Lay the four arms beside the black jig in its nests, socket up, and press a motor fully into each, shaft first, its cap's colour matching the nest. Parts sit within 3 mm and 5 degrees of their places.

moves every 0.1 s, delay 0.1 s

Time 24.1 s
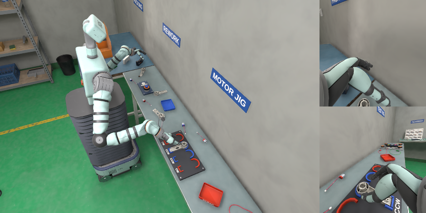C544 R528749435563567539554499416028t513512605i513568605m505537562e417725416 L465729650579561492489500401081t513510603i518411604m503410605e371748613

R489495550493465498500
R489495551493464497500
R489495551492465495500
R489494551491466494500
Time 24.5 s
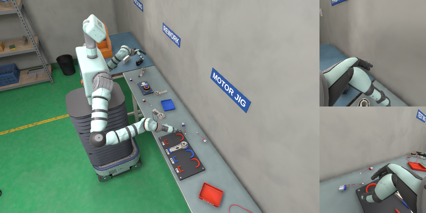C544 R522747457540571558588489453028t513511605i513568605m505537562e421710406 L465729650579561492489500401081t513510603i518411604m503410605e371748613

R489494551490466492500
R489494551489466490500
R489494551488467489500
R488494552488468488500
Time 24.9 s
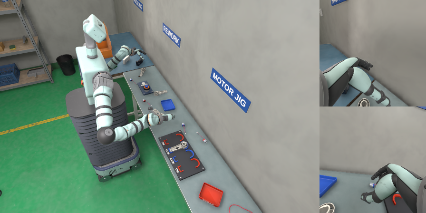C544 R517746480518577561597474504028t513511605i513568605m505537562e435698403 L465729650579561492489500401081t513510603i518411604m503410605e371748613

R487494552487468487500
R487493552487469486500
R488493552487470485500
R487494552486471484500
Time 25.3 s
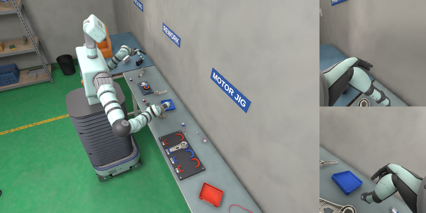C544 R511744502507586551577463552028t513511605i513568605m505537562e456689409 L465729650579561492489500401081t513510603i518411604m503410605e371748613

R487493553486471483500
R486493554486471483500
R485493554485472482500e549481548
R485493556485472482500
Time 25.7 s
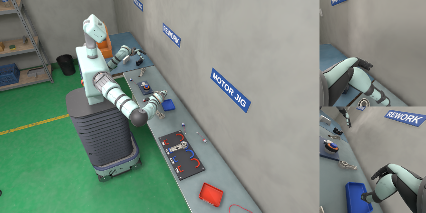C544 R506743525511593536537463585028t513511605i513568605m505537562e477684423 L465729650579561492489500401081t513510603i518411604m503410605e371748613

R485494557485472482500
R484494557485473481500
R484495556485475481500
R485501549487479484500
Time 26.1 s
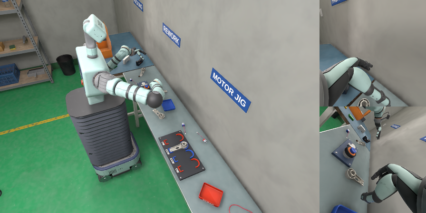C544 R500741549526594522489481597028t513511605i513568605m505537562e495675450 L465729650578561492489500401081t513510603i518411604m503410605e371748613

R488507538490483487500
R493510521495490492500
R497511506
R499508499500500500500
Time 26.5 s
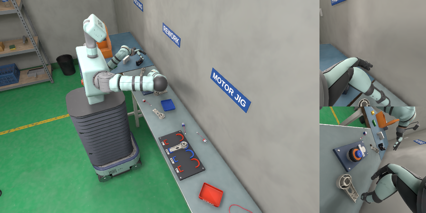C544 R496745566540590516462501593028t513511605i513568605m505537562e501671473 L465730651579561492489500401081t513510603i518411604m503410605e370748613

R500504498
hold
hold
hold
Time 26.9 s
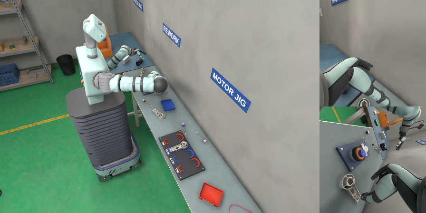C544 R496747566540590516462501593028t513511605i513568605m505537562e501674474 L465729650579561492489500401081t513510603i518411604m503410605e370748613

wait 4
R499499499
hold
hold
R501508499
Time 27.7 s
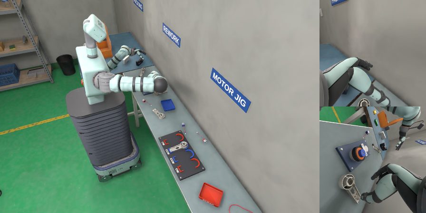C544 R496748566540590516462501593028t513511605i513568605m505537562e501674474 L465729651579561492489500401081t513510603i518411604m503410605e370748613

R502518500500499500500
R503525501
R504529501
R504527501
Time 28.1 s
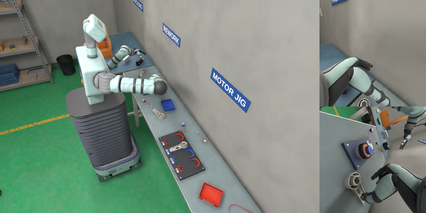C544 R497757566540590516462501592028t513511605i513568605m505537562e500679475 L465729651579561492489500401081t513510603i518411604m503410605e370748613

R505521501
R505515502
R504510501
R502505500500499500500
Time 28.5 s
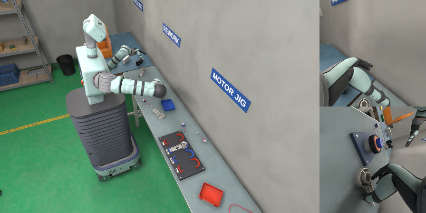C544 R500766567540590516462501592028t513511605i513568605m505537562e500687477 L465729651579561492489500401081t513510603i518411604m503410605e370748613

hold
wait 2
Rt500506500i500495500
hold
hold
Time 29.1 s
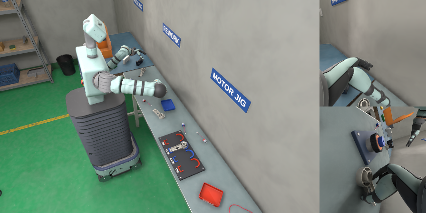C544 R500767567539591516461501592028t513511605i513567605m505537562e500687478 L465729651579561492489500401081t513510603i518411604m503410605e370748613

Rt500505500i500495500
Rt500505500i500495500
Rt500505500i500494500
Rt501505500i501494500
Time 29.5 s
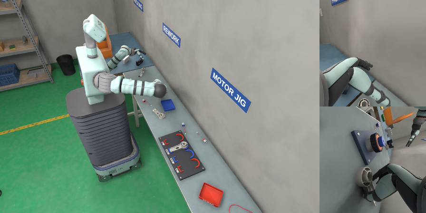C544 R500767567539590516461500592021t512516605i512563606m505537562e500687478 L465729651579561492489500401081t513510603i518411604m503410605e370748613

Rt501506500i501494500
Rt501506500i501493500
Rt500506500i500493500
Rt500502499i500496499
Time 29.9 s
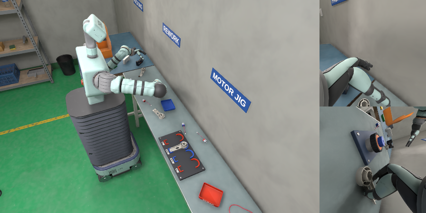C544 R500767568539590517461500592015t512521605i512560606m505537562e500687478 L465729651579561492489500401081t513510603i518411604m503410605e370748613

Rt501507498i501491498m500500499
Rt501512496i502486496m500500497
Rt502515496i503484495
Ri503484495m500500497
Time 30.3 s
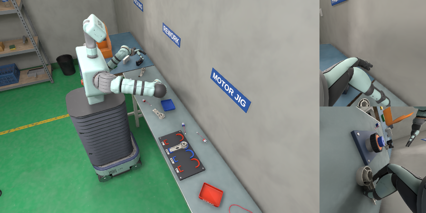C544 R500767567539590517461500592013t512522604i512559606m505537561e500687478 L465729651579561492489500401081t513510603i518411604m503410605e370748613

Ri503484495m500500497
hold
Rt501514496m500500497
hold
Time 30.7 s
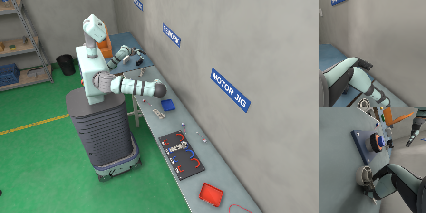C544 R500767568539590517461500592012t513523604i513558605m506537557e500687478 L465729651579561492489500401081t513510603i518411604m503410605e370748613

R499494498
R498486498i502484496m500500498
R498476492500497500500t501510498i501488498m500500498
R498470482501491500500t501506499i501492499
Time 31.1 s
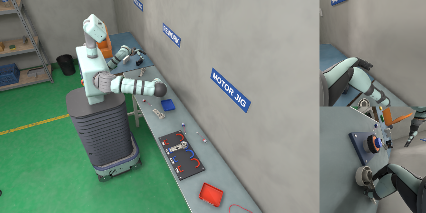C544 R500763567539590517460501592012t513523604i513558605m506537555e500685477 L465729651579561492489500401081t513510603i518411604m503410605e370748613

R499473468501482501500t500507498i501491498m500501499
R503483452501474501500t500509498i501490498e494419515
R509487442501470500500t500511497i501489497e490428518
R510488439500468500500t501513497i502488497e490456504
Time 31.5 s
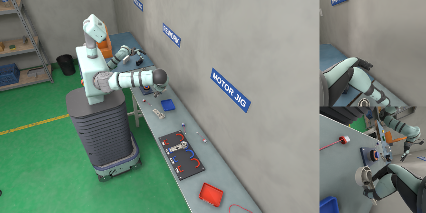C544 R501754551532590530434498575013t512522605i512557606m506538553e500661476 L465729651579561492489500401081t513510603i518411604m503410605e370748613

R508490438499467501500t501514496i502486496m500500499e494482485
R508491436499466501500t502515496i503485496e497498473
R508494436500466501500e498507470
R510494438500466500500e498512470
